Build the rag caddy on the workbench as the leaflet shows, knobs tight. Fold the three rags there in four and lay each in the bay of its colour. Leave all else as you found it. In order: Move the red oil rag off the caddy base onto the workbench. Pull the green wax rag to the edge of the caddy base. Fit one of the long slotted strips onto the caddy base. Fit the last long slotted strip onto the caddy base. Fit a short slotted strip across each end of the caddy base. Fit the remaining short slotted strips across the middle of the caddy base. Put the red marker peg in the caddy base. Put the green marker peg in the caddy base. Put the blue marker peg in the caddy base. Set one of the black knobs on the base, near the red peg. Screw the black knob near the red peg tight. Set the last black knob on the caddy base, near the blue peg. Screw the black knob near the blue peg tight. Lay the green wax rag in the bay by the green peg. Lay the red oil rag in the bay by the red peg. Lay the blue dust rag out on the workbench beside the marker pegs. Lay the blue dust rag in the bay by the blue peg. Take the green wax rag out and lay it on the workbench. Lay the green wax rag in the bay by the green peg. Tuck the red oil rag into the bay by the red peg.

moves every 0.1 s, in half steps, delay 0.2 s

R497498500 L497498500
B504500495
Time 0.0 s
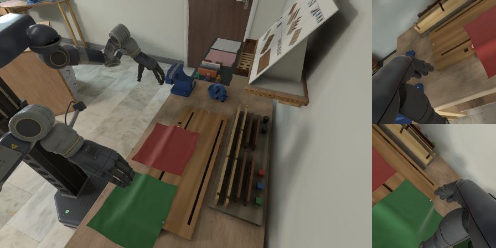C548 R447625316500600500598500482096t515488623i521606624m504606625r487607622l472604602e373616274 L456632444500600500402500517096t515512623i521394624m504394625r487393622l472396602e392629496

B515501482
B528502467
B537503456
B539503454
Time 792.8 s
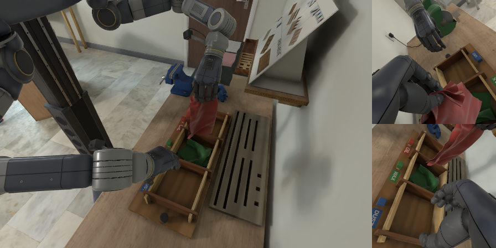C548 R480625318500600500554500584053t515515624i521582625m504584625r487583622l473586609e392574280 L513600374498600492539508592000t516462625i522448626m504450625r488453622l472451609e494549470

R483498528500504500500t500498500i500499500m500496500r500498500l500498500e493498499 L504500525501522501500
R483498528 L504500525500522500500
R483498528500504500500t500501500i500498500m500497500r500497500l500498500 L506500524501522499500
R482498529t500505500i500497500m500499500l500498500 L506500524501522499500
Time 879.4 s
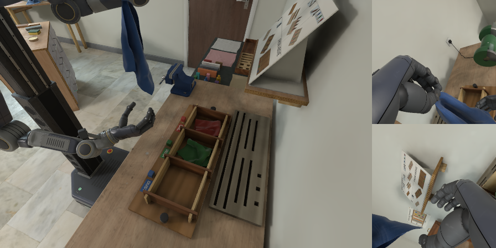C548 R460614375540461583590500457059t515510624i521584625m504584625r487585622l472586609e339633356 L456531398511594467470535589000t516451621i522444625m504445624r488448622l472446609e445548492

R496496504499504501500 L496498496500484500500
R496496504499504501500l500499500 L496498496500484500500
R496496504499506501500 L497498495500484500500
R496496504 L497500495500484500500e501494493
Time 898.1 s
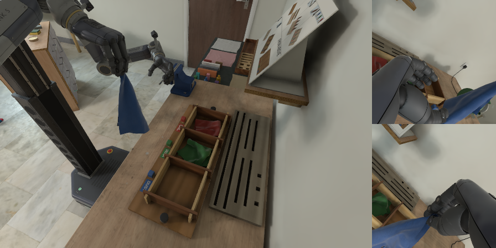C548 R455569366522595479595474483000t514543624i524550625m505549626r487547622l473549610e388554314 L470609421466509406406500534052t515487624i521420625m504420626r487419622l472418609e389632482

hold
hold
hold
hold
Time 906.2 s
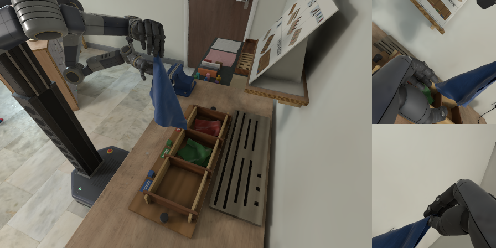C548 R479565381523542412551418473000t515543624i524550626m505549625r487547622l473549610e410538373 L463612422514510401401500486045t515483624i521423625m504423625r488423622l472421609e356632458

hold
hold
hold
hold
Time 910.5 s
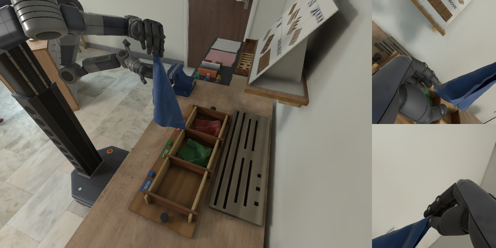C548 R479565381523542412551418473000t515543624i524550626m505549625r487547622l473549610e410538373 L463613416521508403402500479039t515480624i521426625m504425625r488424622l472422609e351630456

L497504470497490497500t500495500i500503500m500501500r500501500
L497506470497488497500t500498500i500501500m500502500r500501500
L497506470497490500500t500496500i500502500
L497504470497490500500t500501500i500499500r500501500
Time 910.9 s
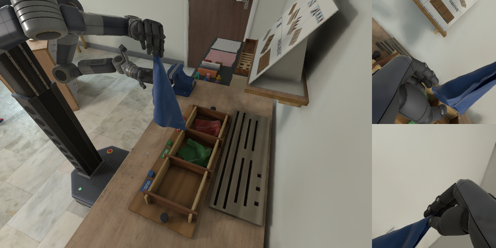C548 R479565381523542412551418473000t515543624i524550626m505549625r487547622l473549610e410538373 L464614409530505405405501470036t515478624i521428625m504426625r488426622l472424609e346628454

L497502476499492499500
L498502485499494499500
L497500495
hold
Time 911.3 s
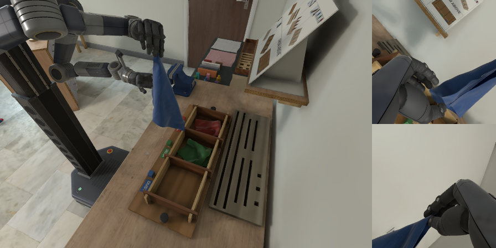C548 R479565381523543412551418473000t515543624i524550626m505549625r487547622l473549610e410538373 L464615403537504407407500463036t515478624i521428625m504428625r488427622l472424609e344627453

hold
hold
hold
hold
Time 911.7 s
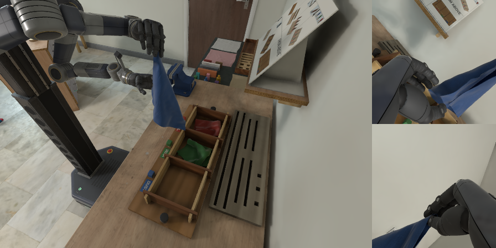C548 R479565381523542412551418473000t515543624i524550626m505549625r487547622l473549610e410538373 L464615403537503407407500463036t515479624i521427625m504428625r488427622l472424609e344627453

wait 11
L500500494i500501500l500501500
L502500491r500501500l500502500
L505500488500502500500t500495499i500503499m500502499
L506500484t500498500i500502500m500502500r500502500l501502500
L507500483500502500500t500495500i500503500
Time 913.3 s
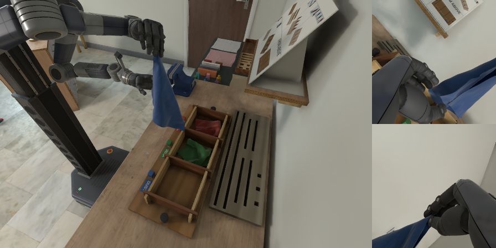C548 R479565381523542412551418473000t515543624i524550626m505549625r487547622l473549610e410538373 L465616401537503407407500463035t515479624i521428625m504428625r488427622l472426609e346627453

L507498483499504499500t500500501i500501500m500501500r500502500
L507498483t500496500i500502500m500502500l500501500
L507500483t500501500i500499500m500501500r500501500l500502500
L506500484497502500500t500501500i501500500m500501500r500501500
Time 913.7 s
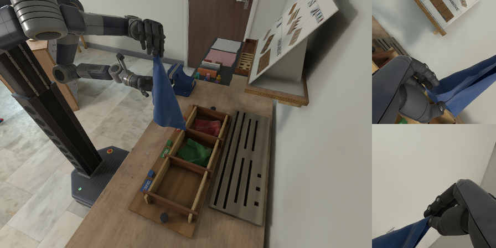C548 R479565381523543412551418473000t515543624i524550626m505549625r487547622l473549610e410538373 L467616397535503406406500465029t515475624i521431625m504430625r488430622l473427609e350629454

L506500484t500501500m500501500
L503498487500502500500i500501500
L501500490
L498500496500502500500
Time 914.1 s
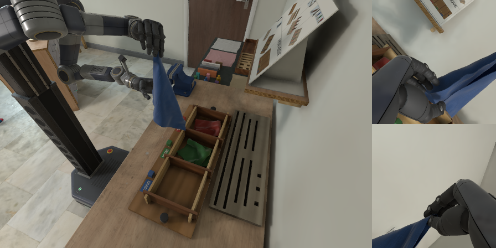C548 R479565381523543412551418473000t515543624i524550626m505549625r487547622l473549610e410538373 L469616394534502406406500466028t515475624i521431625m504431625r488431622l473429609e353630454

hold
L497498500
hold
hold
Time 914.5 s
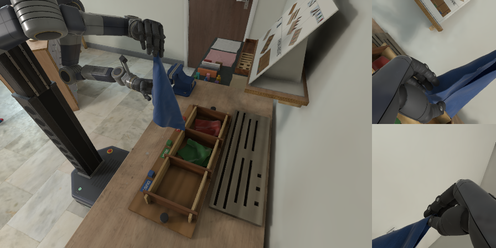C548 R479565381523542412551418473000t515543624i524550626m505549625r487547622l473549610e410538373 L469616393532502405405500468028t515475624i521432625m504432625r488431622l473429609e354631454

Lt500496500i500503500m500504500r500504500l500504500
Lt500495500i500504500m500505500r500505500l500505500
Li500504500m500505500r500505500l500505500
Lt500496500i500504500m500505500r500505500l500504500
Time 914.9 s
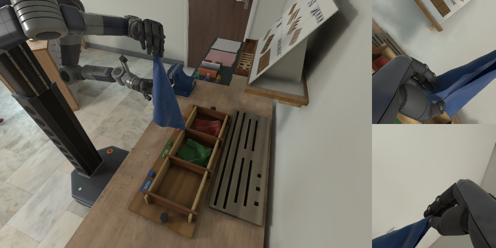C548 R479565381523543412551418473000t515543624i524550626m505549625r487547622l473549610e410538373 L469616393532502405405500468022t515472624i521434625m504435625r488434622l473432609e354631454

Lt500496500i500504500m500505500r500505500l500504500
Lt500496500i500504500m500505500r500505500l500504500
Lt500496500i500504500m500505500r500505500l500504500
Lt500496500i500504500m500505500r500505500l500504500
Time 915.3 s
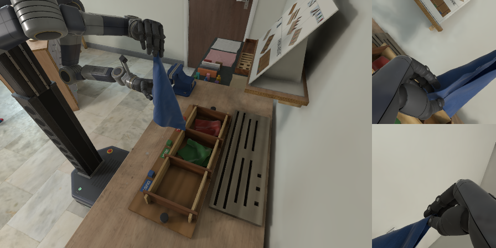C548 R479565381523542412551418473000t515543624i524550626m505549625r487547622l473549610e410538373 L469616393532502405405500468011t515467624i521439625m504441625r488440622l472438609e354631454

Lt500496500i500504500m500505500r500505500l500504500
Lt500496500i500505500m500505500r500506500l500504500
Lt500496500i500505500m500505500r500506500l500505500
Lt500495500i500505500m500505500r500506500l500505500
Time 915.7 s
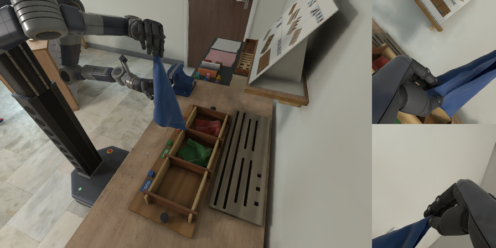C548 R479565381523542412551418473000t515543624i524550626m505549625r487547622l473549610e410538373 L469616393532502405405500468001t515462624i521444625m504448626r488447622l472443609e354631454

Lt499495500i500505500m500505500l500505500
Lt499493499i500506498l500505500
Lt500494499i500503499m500503499
Lt500487495i499507497m500505497
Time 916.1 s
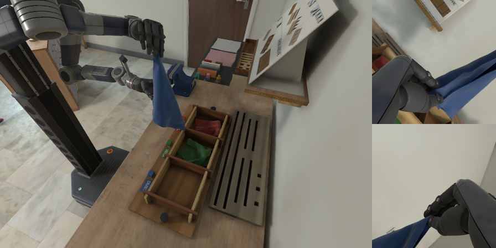C548 R479565381523542412551418473000t515543624i524550626m505549625r487547622l473549610e410538373 L469616393532502405405500468000t515461626i521448626m504451627r488453622l472449609e354631454

Lt501480492i499511496m501507496
Lt502476490i499514495m501507496
hold
hold
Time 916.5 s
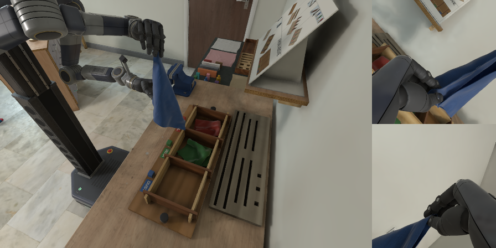C548 R479565381523542412551418473000t515543624i524550626m505549625r487547622l473549610e410538373 L469616393533502405405500467000t516458625i523448626m504452626r488453622l472451609e354631454

Lm501507496
hold
hold
hold
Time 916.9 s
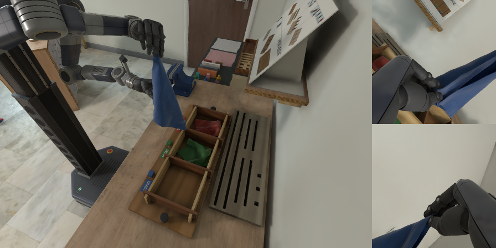C548 R479565381523542412551418473000t515543624i524550626m505549625r487547622l473549610e410538373 L469616393532502405405500468000t516457624i524448626m503452626r488453622l472451609e354631454

hold
hold
hold
hold
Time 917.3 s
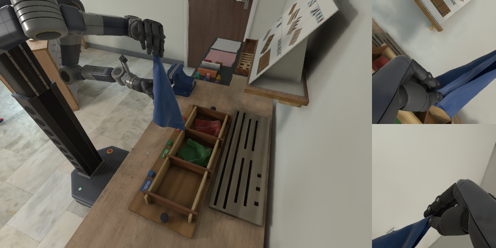C548 R479565381523542412551418473000t515543624i524550626m505549625r487547622l473549610e410538373 L469616393532502405405500468000t516457624i524448626m503452626r488453622l472451609e354631454

hold
hold
hold
hold
hold
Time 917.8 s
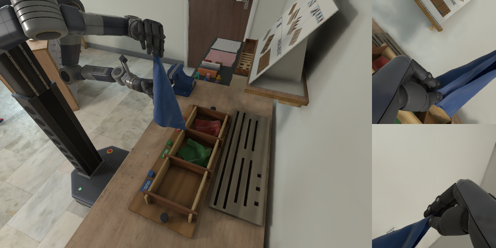C548 R479565381523542412551418473000t515543624i524550626m505549625r487547622l473549610e410538373 L469616393532502405405500468000t516457624i524448626m503452626r488453622l472451609e354631454

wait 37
R491502498503498503500 L496496504503502500500
R484506494507494504500 L495494509507504498500
R478510489509492505500e494482471 L494494513510508498500
R474512487510490506500 L492494515511510499500
R472514489513490506500 L494492519513510501500
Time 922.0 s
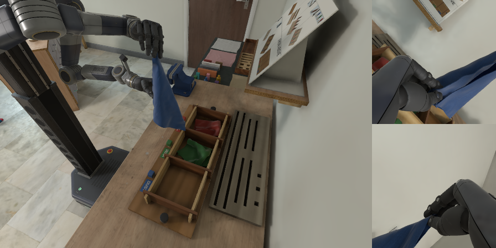C548 R477566380524546415553420472000t515543624i524550626m505549625r487547622l473549610e410536369 L469615394530505405405501470000t516457624i524448626m503452626r488453622l472451609e355631454

R472514486513490506500 L493492517513510501500
R472514486512490508500 L493492517511510499500
R474514487512490508500 L493490517513512498500
R474514487513490506500 L494490519514512499500
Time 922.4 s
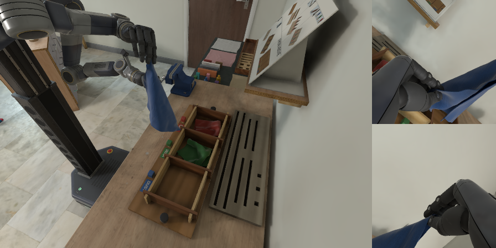C548 R472570378528555421560426470000t515543624i524550626m505549626r487547622l473549610e408533360 L468614398523514404403503477000t516457624i524448626m503452626r488453622l472451609e357632456

R474516487513490506500 L494492519513510501500
R474516487512488508500 L494492516511510499500
R474514487512488508500 L494492516513510498500
R472514486512490508500e484490461 L493492517514510499500
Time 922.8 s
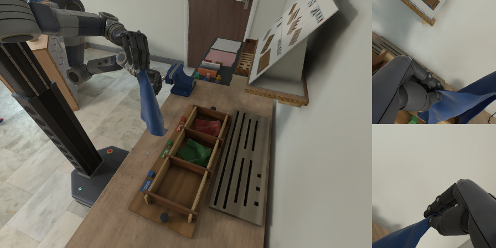C548 R467574375532563429566432468000t514543624i524550625m505549626r487547622l473549610e405532351 L467613402515523404401505486000t516456624i524448626m503452626r488453622l472451609e362634461

R474514487513490506500e482488466 L493492517513512501500
R472514489513490506500e482496460 L493492517513512501500
R474516490510490506500e484502461 L491492516513510498500
R475518489510492506500 L491492513513508498500
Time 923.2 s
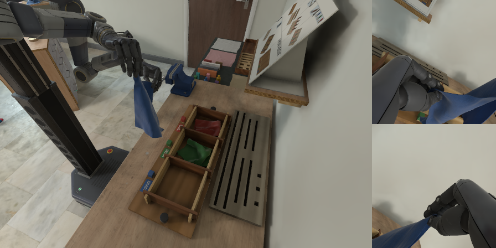C548 R462577373534571438572438468000t514543624i524550625m505549626r487547622l473549610e402530342 L466612405507532406400507495000t516456624i524448626m503452626r488453622l472451609e369635469

R474516487512492508500 L491492513514508499500
R474516487512492508500 L489492512514510499500
R474516490512492508500 L489494512514510496500
R475518492512494508500 L489494509514508496500
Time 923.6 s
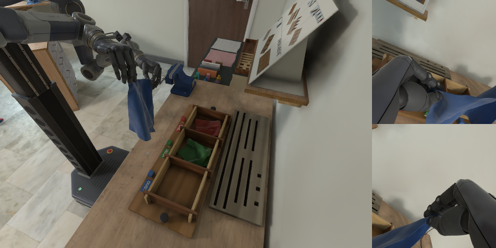C548 R457581371534577446577444468000t514543624i524550625m505549626r487547622l473549610e399531336 L464611408502541409400508501000t516456624i524448626m503452626r488453622l472451609e373635474

R474518490509494508500 L488494508515506498500
R475518492509494508500 L488494508515506498500e526492534
R474518493510496506500 L486494506514508496500e525492533
R476518494510496506500 L485494508515508495500e523492528
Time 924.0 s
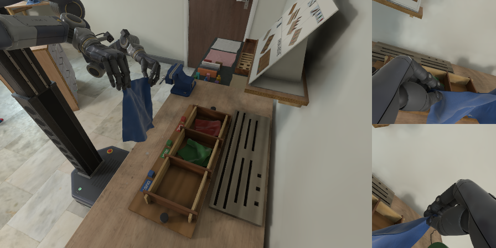C548 R452585369532583454582452468000t514543624i524550625m504549626r487547622l473549610e395532329 L462610411498551414401509508000t516456624i524448626m503452626r488453622l472451609e378634480

R476518494509496508500 L483494504515506495500e524494524
R476520494509496508500e483504480 L483496504515504495500e523492523
R476520494509498508500 L482496502517506496500e522492520
R477520496509498508500 L482496502517506496500e524490518
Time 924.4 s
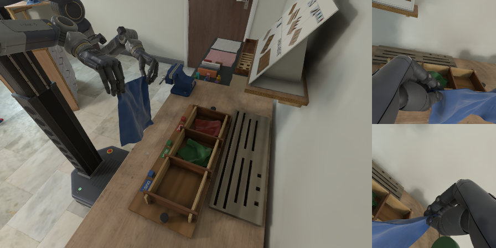C548 R447590368528588461585459468000t514543624i524550625m504549626r487547622l473549610e391534323 L459609412495560420402511514000t516456624i524448626m503452626r488453622l472451609e383632486

R476520497509498508500 L483494501515506495500e524490518
R476518497507498507500 L483496501517504493500e524490518
R477520496507498507500 L482496502517504493500e527490518
R476520494509498508500 L480496501515506495500
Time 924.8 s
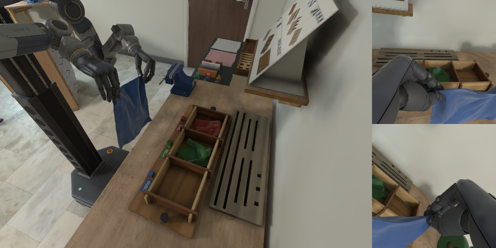C548 R441595367523592469588467467000t514543624i524550625m504550626r487547622l473549610e387536318 L456609413495571430403512520000t516456624i524448626m503452626r488453622l472451609e388630490

R474520496509498508500 L482496500515506495500
R476520497507498507500 L482496500518504495500
R477520496507498507500 L482496500518504495500
R477520496509498508500 L482496502515506495500
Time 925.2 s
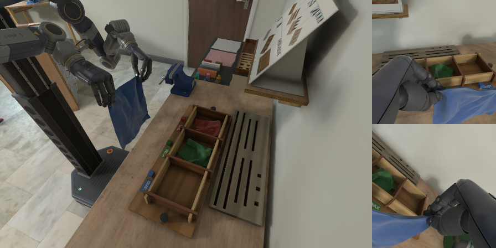C548 R436600366518595475590474466000t514543624i524550625m504550626r487547622l473549610e384539314 L452608414495579439404514525000t516456624i524448626m503452626r488453622l472451609e394628494

R476520497509498508500 L482498502515506495500
R476520497507498507500 L482498500515506495500
R479518497507498507500 L483496501515504495500
R481514497506500505500 L486496501512504495500
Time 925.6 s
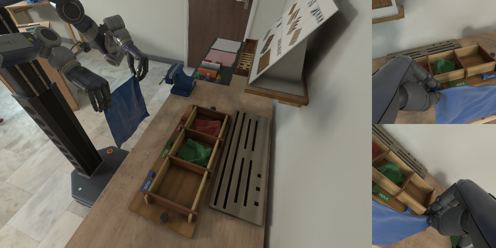C548 R432605366513597481592481466000t514543624i524550625m504550626r487547622l473549610e380542310 L448608414497586450406514530000t516456624i524448626m503452626r488453622l472451609e400625496

R486510498504500504500e490500494 L490498502508502497500
R492506500 L493498502506502500500
hold
L499500501500500500500
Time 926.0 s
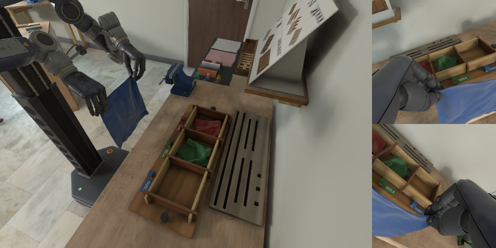C548 R428608365510598485593486466000t514543624i524550625m504550626r487547622l473549610e378543308 L446608414498590457407514534000t516456624i524448626m503452626r488453622l472451609e405622497

hold
hold
hold
hold
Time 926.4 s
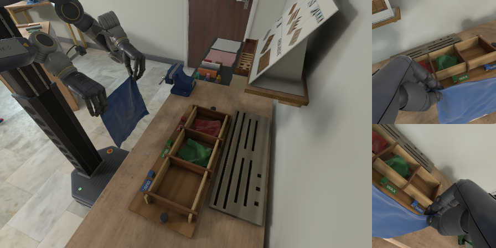C548 R428608365510598485593486466000t514543624i524550625m504550626r487547622l473549610e378543308 L446608415498591458407514534000t516456624i524448626m503452626r488453622l472451609e405622497

hold
hold
hold
hold
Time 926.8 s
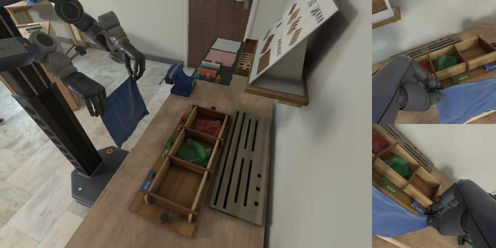C548 R428608365510598485593486466000t514543624i524550625m504550626r487547622l473549610e378543308 L446608415498591458407514534000t516456624i524448626m503452626r488453622l472451609e405622497

hold
hold
hold
hold
hold
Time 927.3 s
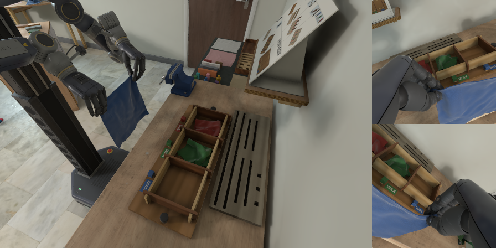C548 R428608365510598485593486466000t514543624i524550625m504550626r487547622l473549610e378543308 L446608415498591458407514534000t516456624i524448626m503452626r488453622l472451609e405622497

hold
hold
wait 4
R496504502501500501500 L494504500
R493510502502500504500 L493510502500500503500
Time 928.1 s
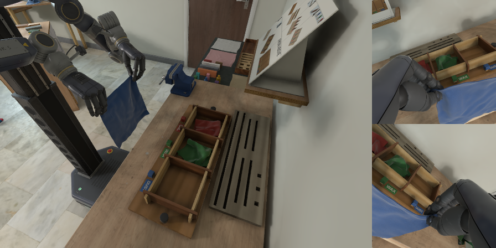C548 R428608365510598485593486466000t514543624i524550625m504550626r487547622l473549610e378543308 L446608415498591458407514534000t516456624i524448626m503452626r488453622l472451609e405622497

R492516500502500504500 L490516505502500504500
R490518502502500504500 L490520505503500505500
R487520502502500504500 L490520505503500505500e485506502
R487522502502500504500 L489520506503500505500e483508504
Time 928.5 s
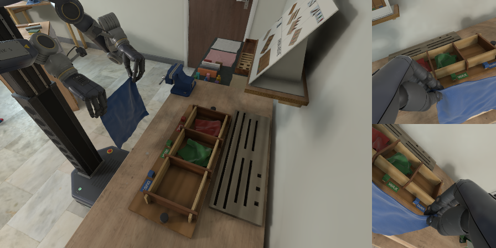C548 R427611365507599486593489466000t514543624i524550625m504550626r487547622l473549610e378545308 L445611415496591458407511534000t516456624i524448626m503452626r488453622l472451609e401624496

R489522503502500507500 L489522506502500504500e477510498
R489520503502500507500 L490522505502500504500
R490520502502500504500 L490520505502500507500
R492522500502500504500 L492522503
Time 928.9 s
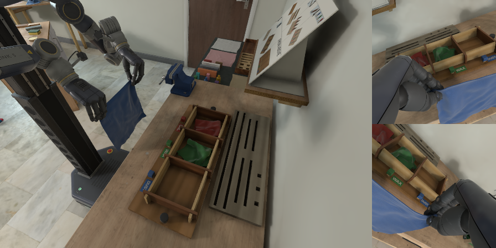C548 R425616366502599488594494466000t514543624i524550625m504550626r487547622l473549610e378548308 L443616416492591460406507534000t516456624i524448626m503452626r488453622l472451609e396626496

R492522500502500504500 L495524503502500504500
R494524500502500504500e503510500 L495522503503500505500
R497524500502500504500e503508500 L496522502
R499522501502500504500e503510500 L497524500502500504500
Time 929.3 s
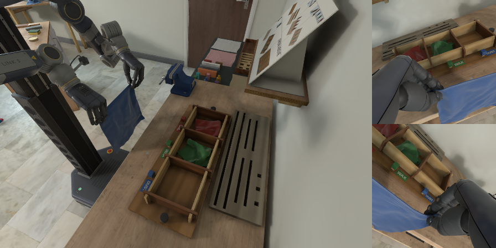C548 R423621366499599489594497466000t514543624i524550625m504550626r487547622l473549610e379551308 L442621417488591461406503534000t516456624i524448626m503452626r488453622l472451609e391628494

R497522503502500504500e504512501 L497524500502500504500
R499524501502500504500 L499522501502500504500
R504522498502500504500 L503522500502500504500
R508520497502500504500 L507520498502500504500
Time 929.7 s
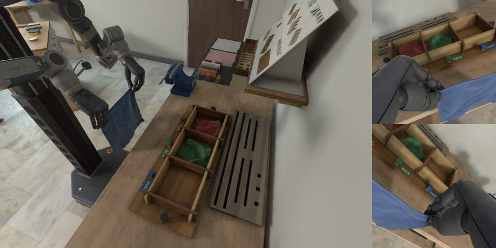C548 R423626366496599490594501466000t514543624i524550625m504550626r487547622l473549610e380553308 L442626417485591462406499534000t516456624i524448626m503452626r488453622l472451609e386630493

R514514494502500504500 L514516496502500504500
R517506493 L519508493
R519500493501500501500 L521504495500500503500
R522498493503500503500 L519500493500500503500
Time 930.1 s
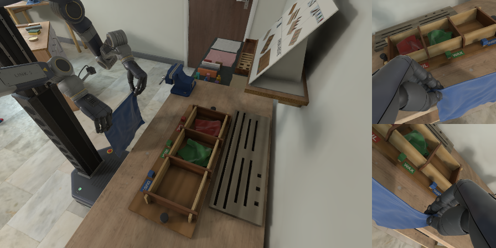C548 R426630365492599491594504466000t514543624i524550625m504550626r487547622l473549610e380555307 L444630416482591463406496534000t516456624i524448626m503452626r488453622l472451609e389629493

R522498493 L521496492501500501500
R521498492500500503500e503492503 L521496492501498501500
R519498493e506490505 L522496493
R521496492 L522496493500500503500
